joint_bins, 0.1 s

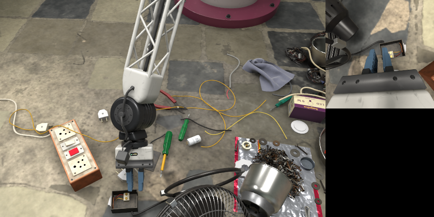R joints 64 103 17 19 -81 -19 -118, 590 -1025 71, 58 -46 -68, -62 -79 0, 16. Camera 880 -1168 746, -50 41 -76, 64 77 -1

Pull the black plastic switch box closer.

128 136 119 125 119 129 138 43
